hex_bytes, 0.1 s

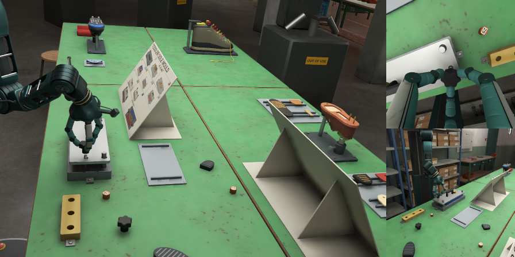R -271 622 1083, 0 100 0, -58 0 -82, 31, tips 0 -23 152, 20 12 152, -22 12 152. Base. Camera 746, 5 44 90, 99 -11 0

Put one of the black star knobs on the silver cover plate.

8007FD828800800800E4C800800800800800800800800800800800800
